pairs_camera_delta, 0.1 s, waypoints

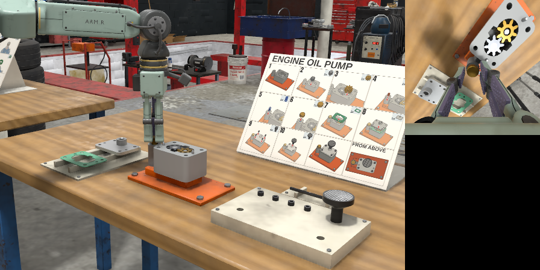R -112 -7 1135, -1 96 27, -3 27 -96, 32. Base. Camera 420, 1 -96 -28

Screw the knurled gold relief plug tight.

position x=+0 y=+0 z=+1 rotation rx=-0.1 ry=+5.9 rz=+1.7 | base forward=+0 left=+0 turn_left=+0.0
